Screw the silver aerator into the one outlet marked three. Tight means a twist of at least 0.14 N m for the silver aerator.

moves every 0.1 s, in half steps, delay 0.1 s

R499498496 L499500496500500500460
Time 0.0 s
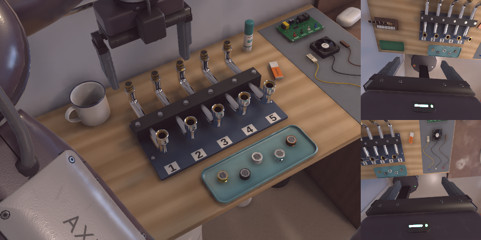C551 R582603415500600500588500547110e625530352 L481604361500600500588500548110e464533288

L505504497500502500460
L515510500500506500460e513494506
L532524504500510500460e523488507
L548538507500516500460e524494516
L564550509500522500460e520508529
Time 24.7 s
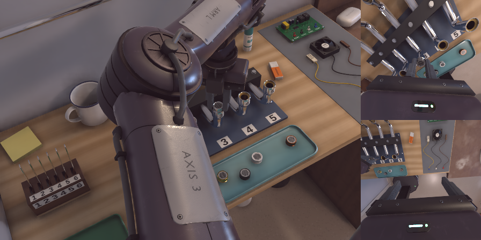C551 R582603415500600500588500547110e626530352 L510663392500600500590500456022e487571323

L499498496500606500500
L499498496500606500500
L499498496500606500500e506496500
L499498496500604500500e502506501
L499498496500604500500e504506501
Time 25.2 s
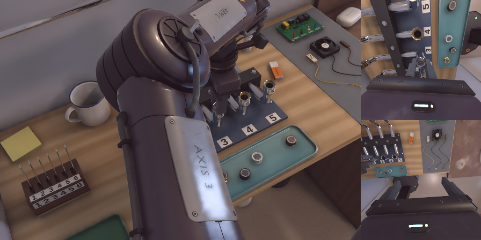C551 R582603415500600500588500547110e626530352 L510663392500600500510500401022e488567323

L499498496500606500500e504506501
L499498496500606500500e504504501
L499498496500606500500e504502501
L499498496500606500500e506502502
L499498496500604500500e504504501
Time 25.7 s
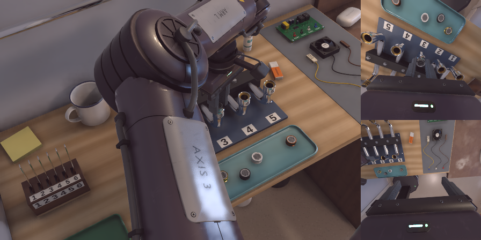C551 R582603415500600500588500547110e626530352 L510663391500600500421500439022e488567322

L499498496500604500500e505510504
L499498496500606500500
L499498496500606500500e508502502
L499498496500606500500e505516506
L499498496500606500500
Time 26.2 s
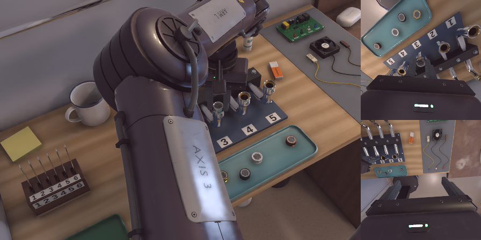C551 R582603415500600500588500547110e626530352 L510663391500600500406500535022e488567322

L499498496500606500500e510504503
L499498496500606500500e509510505
L499498496500606500500e507508504
L499498496500606500500e509508505
L499498496500604500500
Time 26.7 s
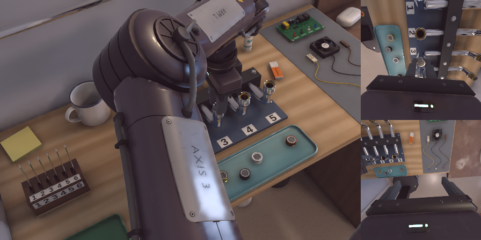C551 R582603415500600500588500547110e626530352 L510663391500600500481500598022e488567322

L501498496500606500500
L501498496500606500500
L501498496500598500500
L499498496500560500500
L499498496500520500500
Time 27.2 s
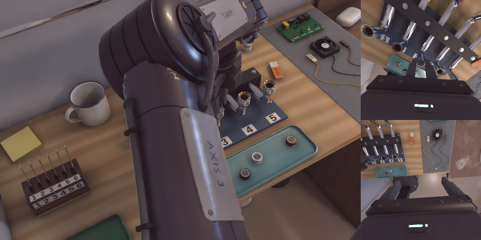C551 R582603415500600500588500547110e626530352 L510663392500600500562500578022e491561322

hold
L499498496500500500500
L499498496500500500515
L499498496500500500509
hold
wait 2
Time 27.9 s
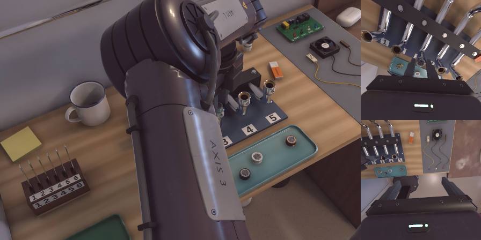C551 R582603415500600500588500547110e626530352 L510663391500600500563500577031e491561322

hold
L499498496500492500500
L499498496500452500500
L499498497500408500500
L499500497500390500500
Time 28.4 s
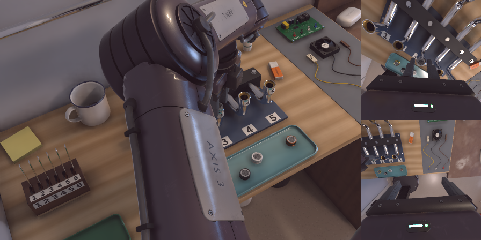C551 R582603415500600500588500547110e625530352 L510663391500600500531500595031e490564322

L499500496500388500500
L499498496500388500500
L499498496500386500500
L499500496500386500500
L499500496500388500500
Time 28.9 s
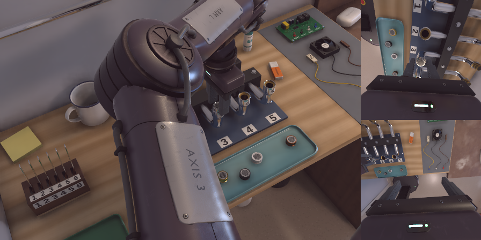C551 R582603415500600500588500547110e626530352 L510663391500600500430500572031e486572323

L499498496500388500500e503518503
L499498496500388500500e504506501
L499498496500388500500e508502502
L499498497500386500500e510502503
L499498497499386502500e510504503
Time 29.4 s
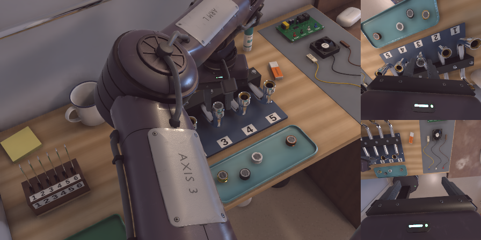C551 R582602415500600500588500547110e626530352 L510663392501600500404500472031e486573323

L499498496499386502500e508506502
L499498496500388500500e508504502
L499500496500388500500e506504502
L499498496500386500500e506504502
L499498496500386500500e506504502
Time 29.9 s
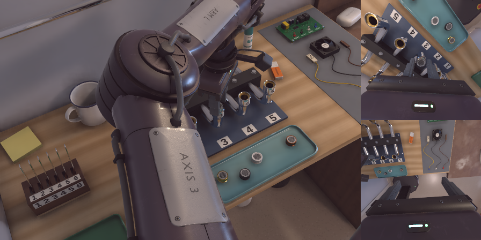C551 R582603415500600500588500547110e625530352 L510663392500600500480500402031e486574323

L499498496500388500500e508504502
L499500496500388500500e508504502
L499500496500386500500e508504502
L499498496500386500500e508502502
L499498496500388500500e508504502
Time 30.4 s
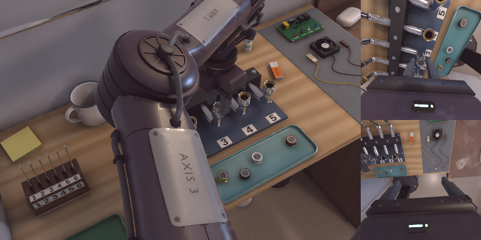C551 R582603415500600500588500547110e625530352 L510663392500600500578500437031e486573323

L499498496500396500500e506506502
L499498496500434500500
hold
hold
L499500496500500500500
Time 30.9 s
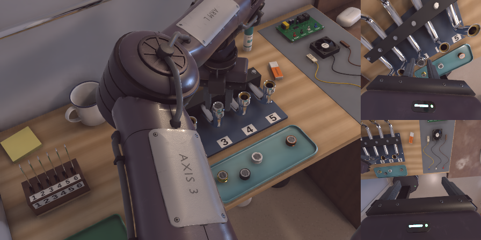C551 R582603415500600500588500547110e625530352 L510663392500600500599500483031e486574323

hold
L499498496500500500468
hold
hold
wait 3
L499500496500508500500
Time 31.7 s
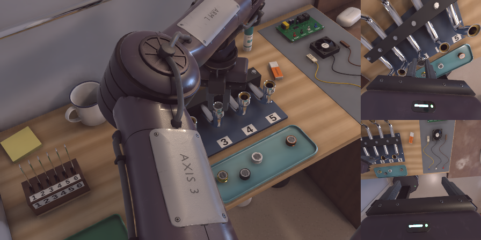C551 R582603415500600500588500547110e625530352 L510663392500600500599500483021e486574323

L499500496500544500500
L499500496500584500500
L499500496500602500500
L499500496500604500500e513474498
L499500496500604500500
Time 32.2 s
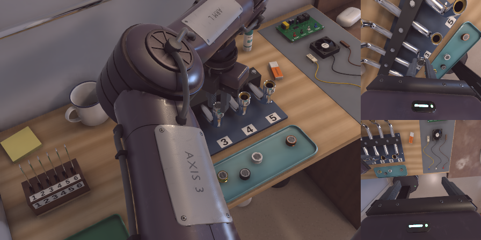C551 R582603415500600500588500547110e625530352 L510663392500600500569500428021e488569323

L499500496500604500500e508494500
L499500496500602500500e502504501
L499500496500602500500e504504501
L499500496500604500500e505510504
L499500496500602500500
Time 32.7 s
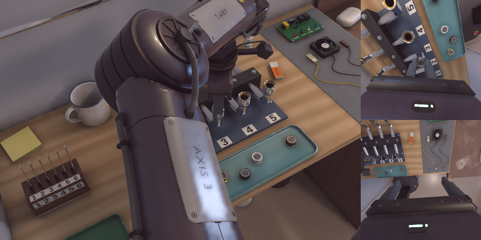C551 R582603415500600500588500547110e625530352 L510663391500600500477500403021e488568323

L499500496500588500500e506504502
L499500496500570500500e503512503
L499500496500556500500
L499500496500546500500
L499500496500538500500e509508505
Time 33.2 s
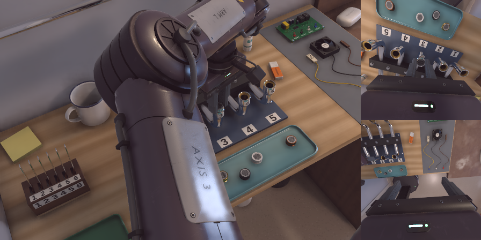C551 R582603415500600500588500547110e625530352 L510663391500600500419500441021e488567322

L499500496500532500500
L499500497500530500500
L499500497500528500500
L499498497500524500500e505512504
L499498497500520500500
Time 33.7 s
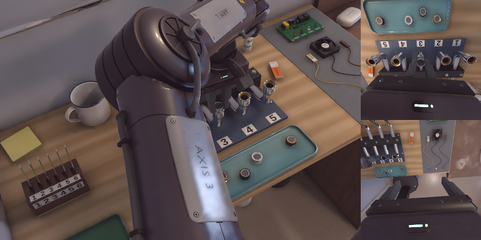C551 R582603415500600500588500547110e626530352 L510663391500600500406500467021e488567323

L499498496500512500500
L499500496500508500500
hold
L499498496500504500500
hold
